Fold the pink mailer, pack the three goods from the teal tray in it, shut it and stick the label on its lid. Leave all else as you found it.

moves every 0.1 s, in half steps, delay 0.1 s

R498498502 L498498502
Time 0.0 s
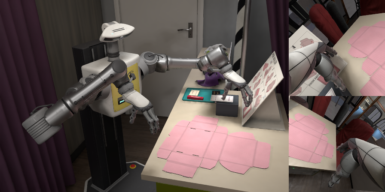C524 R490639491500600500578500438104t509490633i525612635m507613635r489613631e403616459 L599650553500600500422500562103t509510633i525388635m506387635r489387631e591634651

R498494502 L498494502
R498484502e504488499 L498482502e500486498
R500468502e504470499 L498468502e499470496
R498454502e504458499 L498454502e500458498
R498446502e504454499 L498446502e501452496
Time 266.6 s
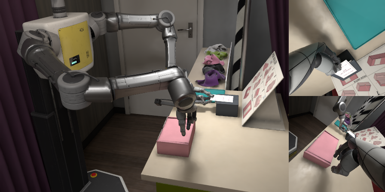C524 R531644486500600500532500595030t515528634i525574635m507573636r489543571e438582455 L578661590595511470510401497000t517457634i526445635m506444635r489455562e522568660

R503500510 L460478514500500502500t500490497r500498499
L469454509501500506500t500490497
R496498499e505502507 L480428503503500510500t500490497e494450525
Re507498507 L484416502504500512500t500490496
L484416500504500512500t500490496
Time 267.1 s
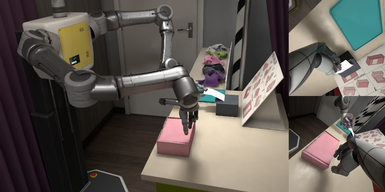C524 R532645488500600500528501596030t515528634i525574635m507573636r489543571e442582459 L570651593594516470516401495000t517457634i526445635m507444635r489453560e521561666

L476420487503500510500t500490496
L467428468503498510500t500490496
L455450444503498510500t500490497
L448476421t500490497
L444492409503498504500t500490497
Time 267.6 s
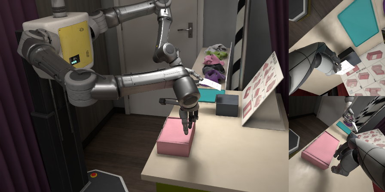C524 R532645488500600499528501596030t515528634i525574635m507573636r489543571e442582459 L562635586592525471524403493000t517457634i526445635m507445635r489453560e520545665

L442496409503498504500t500490496i499505498
L442496409t500490496e517502398
L441496412500500502500t500490496e512502399
L441498412501500504500t500490497e505504398
L443500411t500490497m500505497e499508397
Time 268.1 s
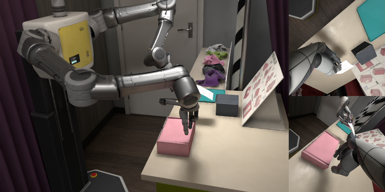C524 R532645488500600499528501596030t515528634i525574635m507573636r489543571e442582459 L547634562592528472527404491000t517457634i526445635m507445635r489453560e525545641

L445498411501498504500t500490497
L443498411t500490497
L443496411501500504500t500490497
L443498411501500504500t500490497
L443498413501500504500t500490497
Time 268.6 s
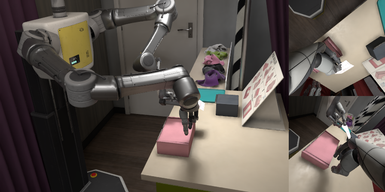C524 R532645487500600500528501596030t515528634i525574635m507573636r489543571e442582459 L533634538591531473530405491000t517457634i526445635m507445634r489453560e523547615

L441498414501500504500t500490497
L443498415t500490496
L446498419500500502500t500490496
L466498450t500490496
Lt500490497
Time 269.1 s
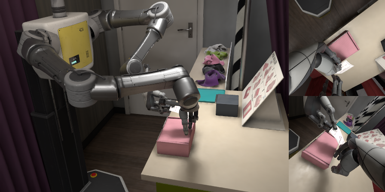C524 R532645487500600500528500596030t515528634i525574635m507573636r489543571e442582459 L519635516590534474532406490000t517457634i526445635m507445634r489453560e515550592

L499498504t500490497
Lt500490497
Lt500490497i498505499
Lt500490497
Lt500490496
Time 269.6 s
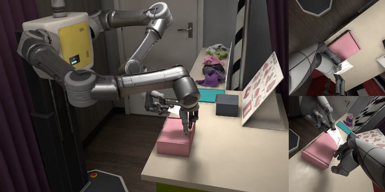C524 R532645488500600499528501596030t515528634i525574635m507573636r489543571e442582459 L518635515590534474532406490000t517457634i526444636m507445634r489453560e513550589

L501496504t500490496
Lt500490496
Lt500490497
Lt500490497i499505498
Lt500490497
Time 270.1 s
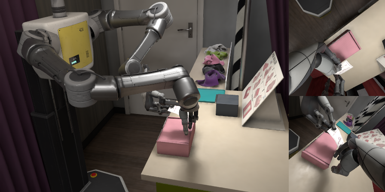C524 R532645487500600500528501596030t515528634i525574635m507573636r489543571e442582459 L518634516590534474532406490000t517457634i526445636m507445634r489453560e514550590

L494514503501500504500t500490497
L487542506501500508500t500490496
L483562509501500510500t500490496e499538492
L481562509501500508500t500490496m499505497e497542490
R500502514 L483556507501500506500t500490497
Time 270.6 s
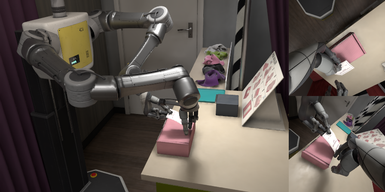C524 R532645487500600500528501596030t515528634i525574635m507573636r489543571e442582459 L516644516588539474537408489000t517457634i526445636m507445634r489453560e514554589

R501510532 L483548507t500490497
R503516548 L485540508t500490497m499505498
R504518552 L489534508t500490497
R504518552 L493524505t500490496
R503518550 Lt500490496
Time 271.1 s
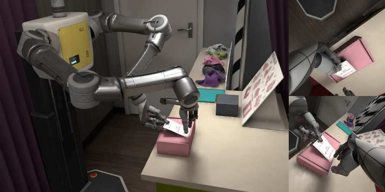C524 R533648496500600499528501596030t515528634i525574635m507573636r489543571e444584461 L513656517588541474539409489000t517457634i526445636m507445634r489453560e513564587

R502512540 Lt500490496
R499504522 Lt500490497
Lt500490497
Lt500489497
Lt500489496
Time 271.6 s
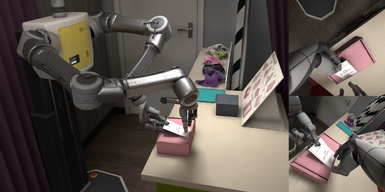C524 R534651503500600499528501596030t515528634i525574635m507573636r489543571e445587463 L512656517588541474539409489000t517457634i526445636m507445634r489453560e512565587

R500506514e507498509 Lt499490496
R501518536 Lt499490496
R501528546 Lt499490497
R499534536 Lt499490497
R497532521 Lt499490497
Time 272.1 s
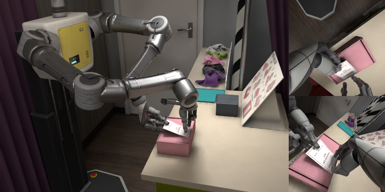C524 R534656509499600500528501596030t515528634i525574635m507573636r489543571e447588465 L512656517588541474539409489000t517458634i526445636m507445634r489453560e512565587

R497524508 Lt499490496
R498516502 Lt499490496
R498514502 Lt499490497
R496512503 Lt499490497
Rm500501500 Lt499490497
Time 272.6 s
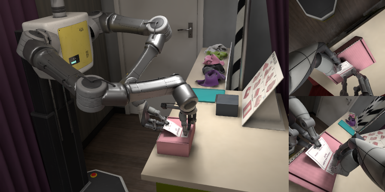C524 R534660510500600500528500596030t515527634i525574635m507573635r489543571e447591467 L512656517588541474539409489000t517458634i526445636m507445635r489453560e512565587

Lt499490497
Lt499490497
Lt499490497
R498510502502500500500m501501501 Lt499495498i499502499m500503498
Lt500500499i500501500m500501500
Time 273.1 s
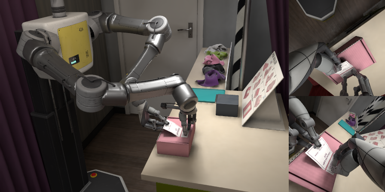C524 R534660510500600499528501596030t515528634i525574635m507573635r489543571e447591467 L512656517588541474539409489000t517458634i526445636m507445635r489453560e512565587

Lt500501500i500499500m500499500
Rm500502501
Lt500501500i501496501m500498500
Li500498500m500498500
Lt499504500i500495499m500495500
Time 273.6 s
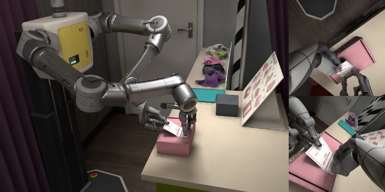C524 R534660510500600500528500596030t515527634i525574635m507573635r489543571e447592467 L512656517588541474539409489000t517460634i526445636m507443635r489453560e512565587

Rt500501500 Lt499506500i500491497m500492500r500502505
Li501485497
Lt500502500i500487498r500501506
Lt500499500i500495501m500496501r500501506
Lt500499500i500503502
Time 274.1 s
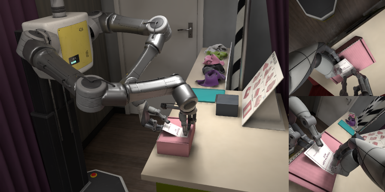C524 R534660510500600500528500596030t515528634i525574635m507573635r489543571e447591467 L512656517588541474539409489017t516465634i526428634m507436635r489455567e513565587

Rm500503501 Li500506502r500501503
Rm499503502 Lm500496501
Rt500500501
hold
Lm501495501
hold
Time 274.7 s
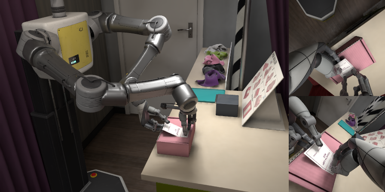C524 R534660510500600500528500596030t515528635i525574635m506573635r489543571e447592467 L512656517588541474539409489013t516465634i526434636m506436635r489456571e513565587

Rm500503501
L498502502
Rm501503501 L491500505m500495502
L479498509m500494502
L469496513
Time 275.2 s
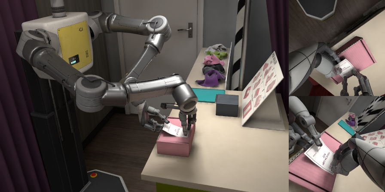C524 R534660510500600500528500596030t515528635i525574635m506574635r489543571e447591467 L511656517588541474539409489013t516465634i526434636m507435635r489456571e512565587

Rt500500499 L464490513m500498500
L450476515m500503499
L432462520m500504499
R496510503 L425452523
Rt500499500m500502501 L427452523
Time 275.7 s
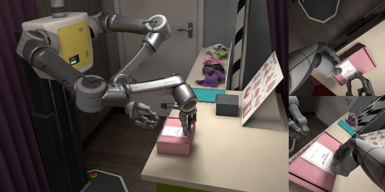C524 R535660510500600500528500596030t515527634i525574635m507573635r489543571e447592467 L499652521588541474539409489015t516465634i526434636m507433636r489456571e511563585

Rt500504500i500498500m500499500r500500499 L452468515
Rt500507499i500497499m500497499r500500497
Rt500508499i500497499m500496499 L498498502
Rt500507499r500500497
Rt500498501i500503501m500503501r500500503
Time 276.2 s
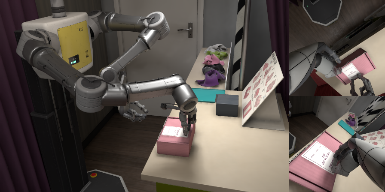C524 R534660510500600499528500596026t515529634i525571634m507571634r489543569e447592467 L489645524588541474539409489014t516465634i526434636m507434635r489456571e510560582

R487510510500500500500r500500503
R475510512i500502501
R467510511498500502500t500498501
R465510511498500502500
R475508508t500499500i501502500m500502501
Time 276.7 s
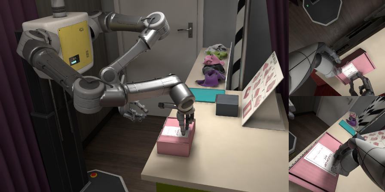C524 R531660511500600498528502596029t515527634i525572635m507573635r489543571e445591465 L490645524588541474539409489014t516465634i526434636m507434635r489456571e509560582

R484508504i501503501 L498498502
hold
R494508503i501503501
Rt500501500m500502501
R487508506i502504501
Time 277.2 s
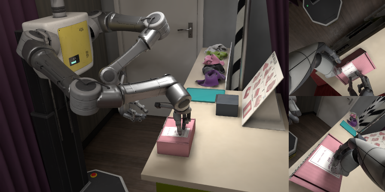C524 R529661512500600498528502596030t515527634i525572635m507573635r489543571e443592463 L489645524588541474539409489014t516465634i526434636m507434635r489456571e509560582

R473510510
R463510511t500501500i501504501e484500486
R457510512m501502502
R457510512
R457510512
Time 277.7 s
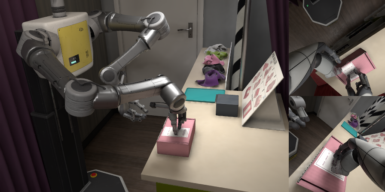C524 R523661514501600498528501596030t515528634i526574635m506573635r489543571e439591459 L489645524588541474539409489014t516465634i526434636m507434635r489456571e509560582

R458510514
R459510512
R465510511
Rm500504501
Ri500501500
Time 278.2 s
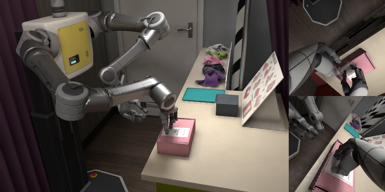C524 R514661516501600498528501596030t515528634i526575636m507573635r489543571e433592455 L489645524588541474539409489014t516465634i526434636m507434635r489456571e509560582

hold
hold
R492508501502500502500i500500501m501504502
R492508501504500499500
R506508497504500499500t500499500i500499500
R525508492
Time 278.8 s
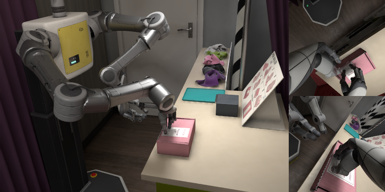C524 R513661516501600500528499596030t515528634i526575636m507574636r489543571e432592454 L489645524588541474539409489014t516465634i526434636m507434635r489456571e509560582

R539508490
R545508489
R545508489m499502501
R545508487t500497500
R543508488
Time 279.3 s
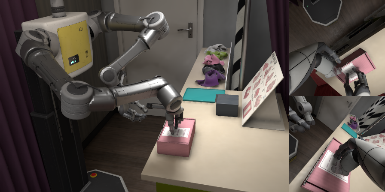C524 R522661514501600502528498596029t515529634i526574636m508574636r489543571e438593459 L489645524588541474539409489014t516465634i526434636m507434635r489456571e509560582

R542508486t499496501e539500533
R543508488e539498535
R541508488e535500535
R525510492t499496501m499502501
R510510497
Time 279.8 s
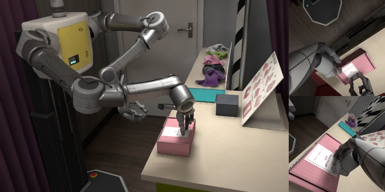C524 R533660511500600502528498596029t515529634i526574636m507574635r489543571e446592466 L489645524588541474539409489014t516465634i526434636m507434635r489456571e509560582

hold
Rt499496501m500501501
R500506500t499493501i500502500m500503501 Lt500502500i500499500m500499500
R500488498t498489501i500505500m500507501 L496492503t499505500i500495500m500495500
R495464493t497484500i500508499m500512500 L491484505t499508500i500492500m500492500
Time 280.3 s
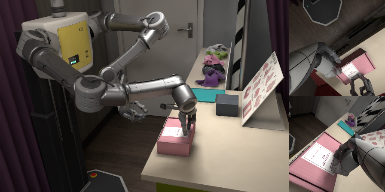C524 R534660510500600501528499596032t515527634i526575636m506575636r489543571e447592467 L489645524588541474539409489016t516466634i526434636m507433635r489456571e509560582

R478448473500506500500t499491500i500507500 L487478506t498510500i500490500m500490500
R458446450500514500500t500499499m500503499 L485476506t498510500i500489500m500489500
R446452433500518500500i500502500m500499500e438468436 L483476507m500493500
R443458429500518500500t500503500 L486480504
R445460427500520502500 L492488503
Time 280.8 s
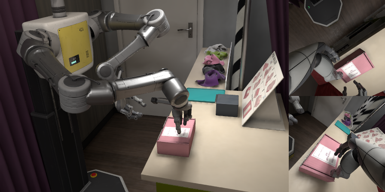C524 R526649499501600500538499593051t513517634i526583635m506585636r489543571e437585455 L486640525588541474539409489043t514479634i526419636m507419635r489456571e509556581

R447462429500520502500 L499496504
R447460429500518502500m500499500
R445462429500518502500
R445460427498520502500e432462465
R448462433498518502500
